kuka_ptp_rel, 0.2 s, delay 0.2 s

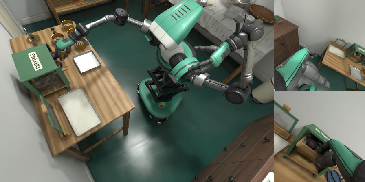R joints 129 37 -99 66 -102 38 -154, 822 -188 175, 44 9 -89, 87 21 45, 4, tips 16 37 124, 24 56 126, 5 55 125, -10 43 56, -21 39 53. L joints 75 116 31 109 -48 110 -74, 244 286 432, 46 -63 -63, -65 -72 24, 96, tips 15 12 123, 21 -106 124, 4 -106 125, -13 -107 122, -28 -104 102. Torso joints 86. Base. Camera 699 576 891, -27 -43 -86, -91 41 8

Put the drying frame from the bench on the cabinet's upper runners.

R: PTP_REL {A1 -0.54, A2 -0.98, A3 0.46, A4 -1.81, A5 1.46, A6 0.51, A7 -1.61}
R: GRIP(0.0)
